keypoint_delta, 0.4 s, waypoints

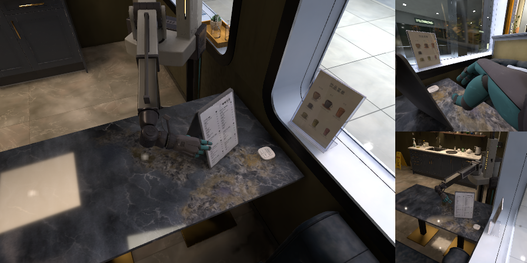R 52 806 663, 63 65 43, 75 -35 -56, 33, tips 15 24 122, 24 72 123, 6 72 123, -9 32 79, -18 32 70. Camera 1024, 2 74 67, 100 -3 0

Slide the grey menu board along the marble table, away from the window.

R464579507521461527521459513t500499500i500500500m500500500r500500499l500500501
